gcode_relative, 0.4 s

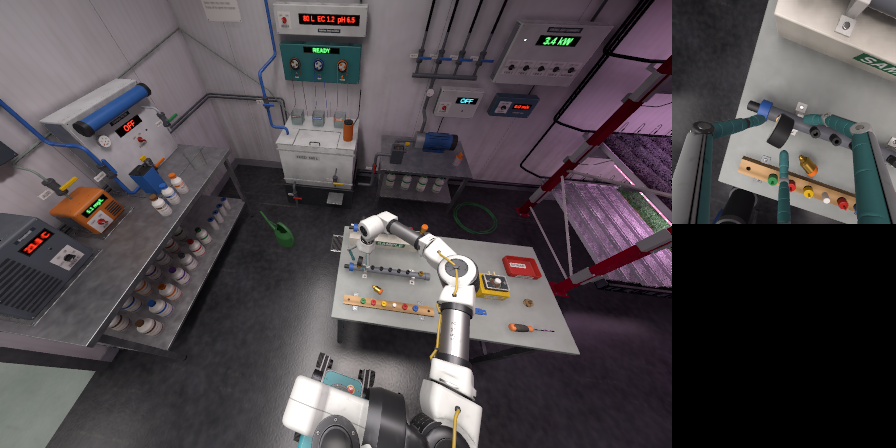R 597 57 109, 0 4 -100, -1 -100 -4, 66, tips 0 -39 200, 34 20 199, -34 19 199. Base. Camera 52 19 1121, 58 18 -80, 30 -96 0

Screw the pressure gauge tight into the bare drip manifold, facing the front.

G91 G1 X0.1 Y-1.5 Z0.1 A-0.7 B0.1 C0.1 S65.9
